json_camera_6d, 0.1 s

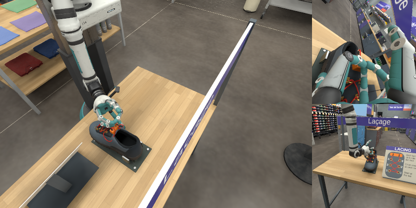R -177 85 752, 54 74 -41, -84 44 -32, 0, tips 0 -3 131, 89 -29 145, 7 8 134, -6 9 136, -110 -36 130. Base. Camera 849, 0 -61 -80
{"arm": {"position": [-0.177, 0.085, 0.752], "rotation": [0.059, -0.515, -0.855, -0.839, 0.439, -0.322], "gripper": 0.000, "thumb": [0.000, -0.003, 0.131], "index": [0.089, -0.029, 0.145], "middle": [0.007, 0.008, 0.134], "ring": [-0.006, 0.009, 0.136], "little": [-0.110, -0.036, 0.130]}, "base": [0.000, 0.000, 0.000]}

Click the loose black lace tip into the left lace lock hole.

{"arm": {"position": [-0.177, 0.086, 0.753], "rotation": [0.057, -0.519, -0.853, -0.838, 0.440, -0.324], "gripper": 0.000, "thumb": [0.000, 0.004, 0.124], "index": [0.089, -0.029, 0.145], "middle": [0.002, 0.002, 0.130], "ring": [-0.004, 0.005, 0.133], "little": [-0.111, -0.036, 0.129]}, "base": [0.000, 0.000, 0.000]}
